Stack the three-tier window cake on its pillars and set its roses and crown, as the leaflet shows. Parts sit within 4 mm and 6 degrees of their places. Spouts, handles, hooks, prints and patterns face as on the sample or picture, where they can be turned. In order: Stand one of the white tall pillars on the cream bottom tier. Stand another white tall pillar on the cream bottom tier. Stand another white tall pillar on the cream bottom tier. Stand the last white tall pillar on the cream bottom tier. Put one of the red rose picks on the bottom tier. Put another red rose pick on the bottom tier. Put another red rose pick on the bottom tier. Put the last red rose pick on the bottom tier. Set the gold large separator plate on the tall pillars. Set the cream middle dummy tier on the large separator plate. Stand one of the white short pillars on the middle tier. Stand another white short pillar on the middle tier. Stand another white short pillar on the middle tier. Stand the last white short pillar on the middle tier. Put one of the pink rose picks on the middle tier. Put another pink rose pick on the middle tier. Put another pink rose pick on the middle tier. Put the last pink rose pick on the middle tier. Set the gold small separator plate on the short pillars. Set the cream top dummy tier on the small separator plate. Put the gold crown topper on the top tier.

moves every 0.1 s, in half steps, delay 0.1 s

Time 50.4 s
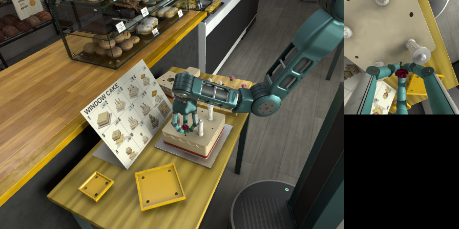C541 R501671423497600491494491401011t500486651i511506652m488507652e565629409

R500524500i489496494
R500520500i489496494
R500510500i489496494
R500502500i489496494
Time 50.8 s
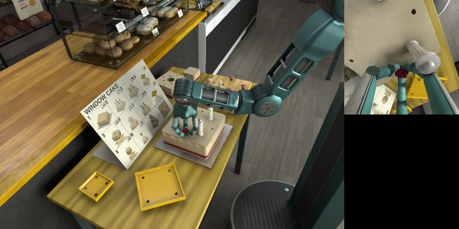C541 R501675423497600491494491401011t500486651i511506652m488507652e566629409

Ri489496494
Ri489496494
Ri489496494
Ri489496494
Ri489496494
Ri489496494
Rt500503499i494498497m505497497
Rt500499500i499500500m501500500
Ri501500500m499500500
Rt500498500i501501500m499501500
Rt500498500i502501500m498501500
Rt500497500i502501500m498501500
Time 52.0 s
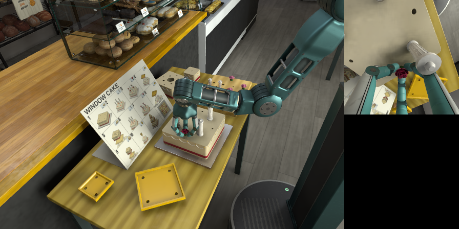C541 R501675423497600491494491401015t500484651i513508652m486508652e566629409

Rt500491501i509505500m492504500
hold
hold
Rt500497500m497502500
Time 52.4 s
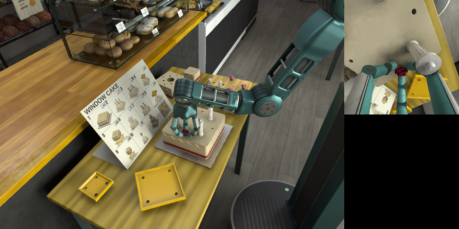C541 R501675423497600491494491401030t500476652i520512652m480512652e566629409

hold
hold
R500496500
R500488500
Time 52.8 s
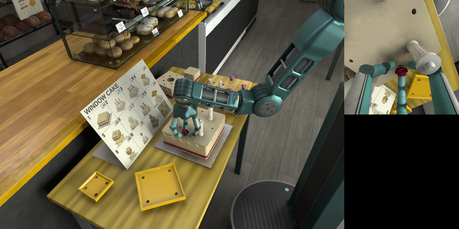C541 R501675423497600491494491401035t500474652i522513652m478513652e566629409

R500474500
R500458500
R501446502501494502500t500499500i501501500m499501500
R504436505501480502500
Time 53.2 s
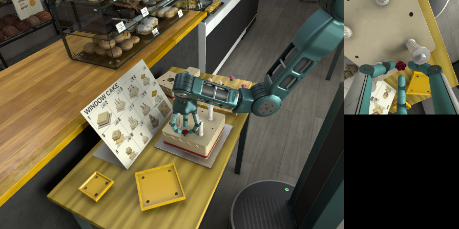C541 R501667423497600491496491400035t500474652i522513652m478513652e565628409

R517432517503470501500
R531432534503466501500
R546444554503474501500
R561462570502488499500
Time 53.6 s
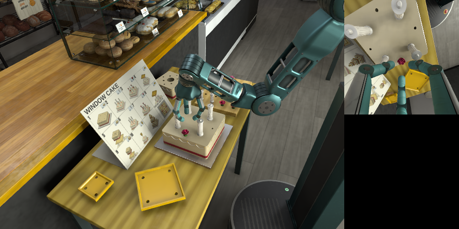C541 R506653430497600492517493402037t500473652i523513652m477514652e567629412

R569484582
R572502583504502499500
R572512583504504499500
R571516581503506497500
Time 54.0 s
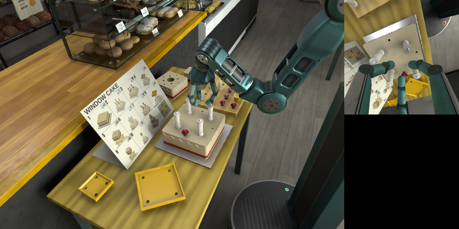C541 R521652447497600494517494402037t500473652i523513652m477514652e577633417

R572518583503508497500
R571520581504508499500
R571522581502508499500
R571524581504510499500
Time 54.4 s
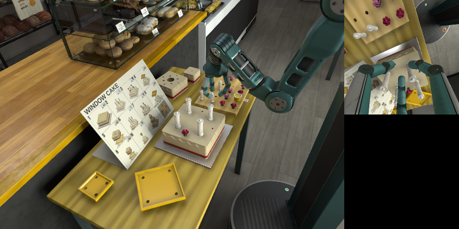C541 R536657464498600495511495401037t500473652i523513652m477514652e585634419

R571526581504512499500
R569528582504512499500
R569528582504512499500
R568532580503512497500
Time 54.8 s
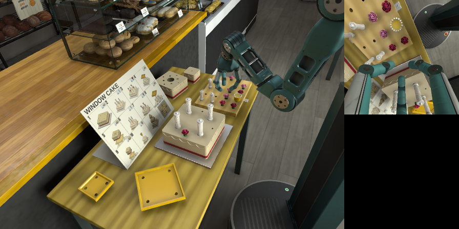C541 R551662482498600497503497400037t500473652i523513652m477514652e590635422

R568536578504512499500
R565540577504512499500
R564546573504510499500
R561556570504506499500
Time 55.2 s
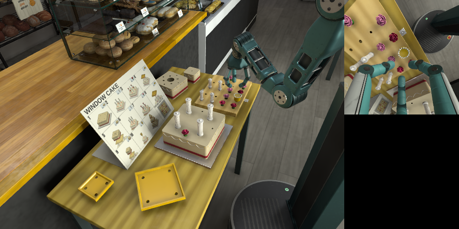C541 R567672500499600498494498400037t500473652i523513652m477514652e593635426

R550564557504502499500
R534570541504500499500
R516566522
R505558509
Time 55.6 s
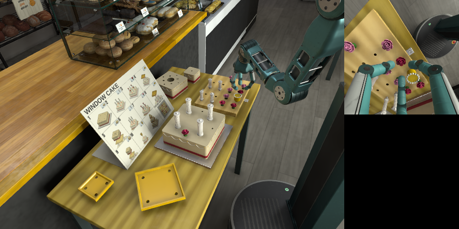C541 R573685507500600499494499400037t500473652i523513652m477514652e595634428

R500544500
R499530498
R499518498
hold
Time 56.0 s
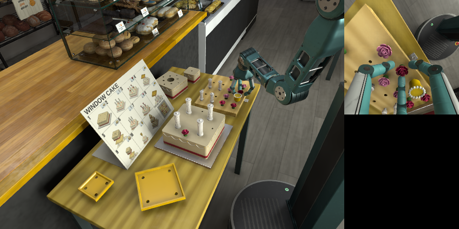C541 R573692507500600500494500400037t500473652i523513652m477514652e595634428

hold
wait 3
Rt500504500i496498500m504498500
hold
Rt500504500i496498500m504498500
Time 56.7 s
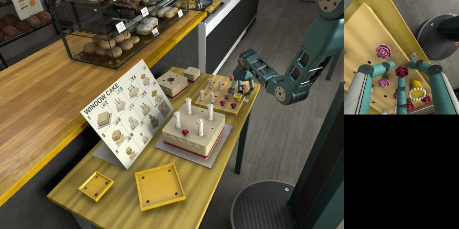C541 R573692507500600500494500400034t500475652i522513652m478513652e595634427

Rt500504500i496498500m504498500
Rt500504500i496498500m504498500
Rt500504500i496498500m504498500
Rt500504500i496497500m504498500
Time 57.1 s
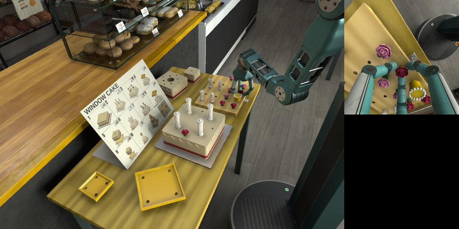C541 R573692507500600500494500400023t500480652i517510652m482510652e595634427

Rt500504500i496497500m504498500
Rt500504500i496497500m504498500
Rt500504500i495497500m504497500
Rt500504500i495497500m505497500
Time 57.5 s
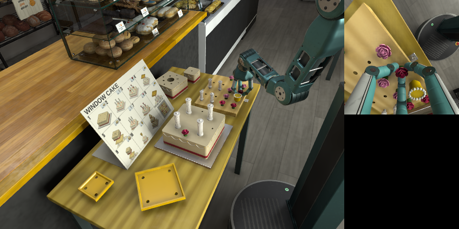C541 R573692507500600500494500400014t500485652i513507653m486508653e595634427

Rt500502499i496498498m504498498
Rt500505497i492496495m508496495
Rt500508495i488493492m512493492
R501486502i489494493m511494493
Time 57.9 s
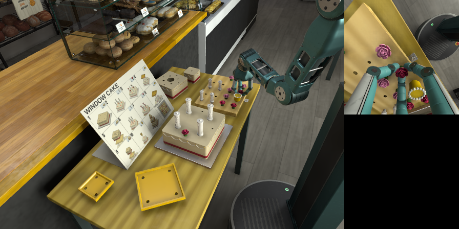C541 R573692507500600500494500400012t500486652i512507653m488507652e595634427

R501460502m510494494
R489440500
R471436495
R447442489
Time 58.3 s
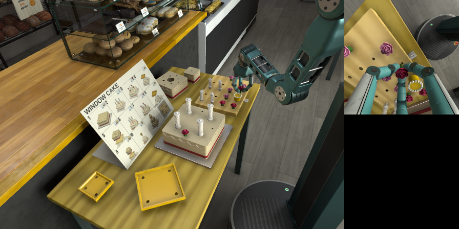C541 R572683507500600500494500400011t500486651i511507652m488507652e594634428

R424446482497500499500
R408450475496500499500
R403456471
R404460468496500501500
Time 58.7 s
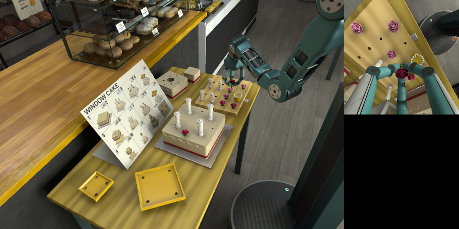C541 R553671502500600499494499400011t500486651i511507652m488507652e586632432

R405464464
R404464457496500501500
R405466453
R407468448
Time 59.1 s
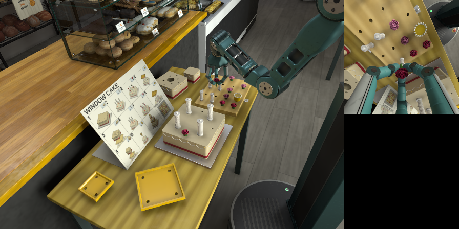C541 R535664495500600497494497400011t500486651i511507652m488507652e576629434

R410470443496500499500
R417470438
R419470433
R424472427498500501500
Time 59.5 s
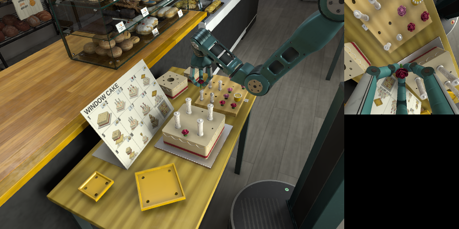C541 R517658482500600495494495400011t500486651i511507652m488507652e565625432

R426472422496500501500
R431480418
R434492415496500501500
R444512418
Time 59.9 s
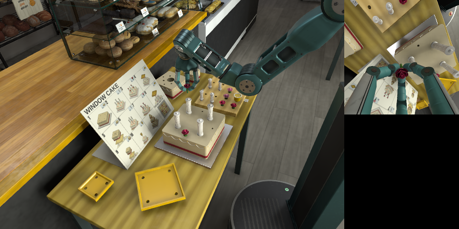C541 R502653466500600494493494400011t500486651i511507652m488507652e555621427

R456534429
R471552447497498499500
R482560468496500501500
R493552486496500501500
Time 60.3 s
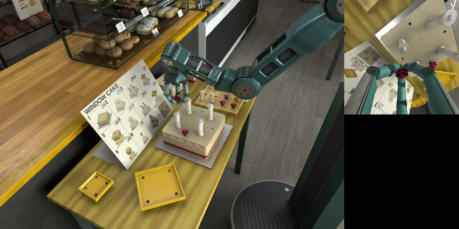C541 R493661452500600492494493400011t500486651i511507652m488507652e553621422

R499536496
R500518500
R500508500
hold
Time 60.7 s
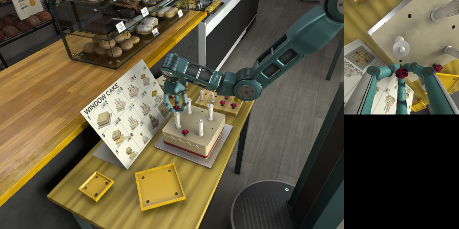C541 R493668451500600491494491401011t500486651i511507652m488507652e554621421

hold
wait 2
R502510499
R502520499503500501500
R502522499
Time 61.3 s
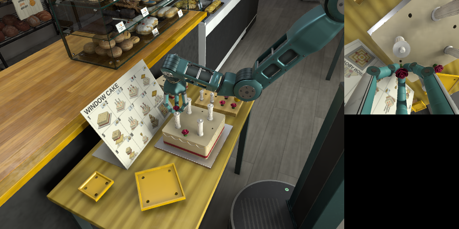C541 R493669451499600491494491401011t500486651i511507652m488507652e555622421

R500520500
R498522501
R500524500
R500516500
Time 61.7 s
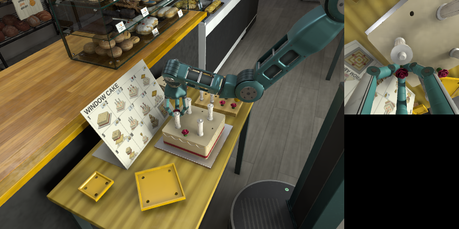C541 R493674451499600492494492400011t500486651i511507652m488507652e556622421

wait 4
Rt500503498i495497497m505497497
Rt500501500i499500500m501500500
Rt500499500i501500500m499500500
Rt500498500i501501500m499501500
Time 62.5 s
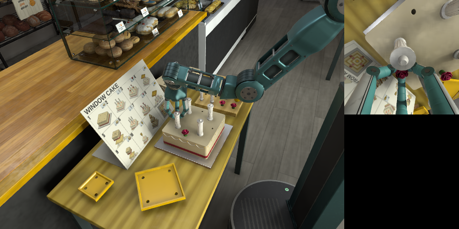C541 R493675451499600492494492400012t500485652i512507652m487507652e556622421

Rt500498500i502501500m498501500
Rt500497500i502501500m498501500
Rt500491500i508505500m492504500
Ri508505500
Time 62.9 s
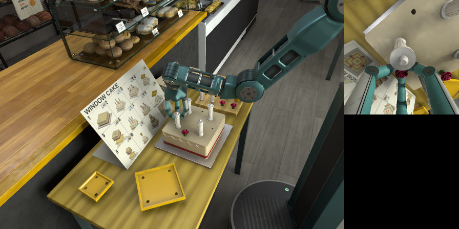C541 R493675451499600492494492400018t500482652i514508653m485509652e556622421

Rt500494501i507504500m494504500
Rt500497501
hold
hold
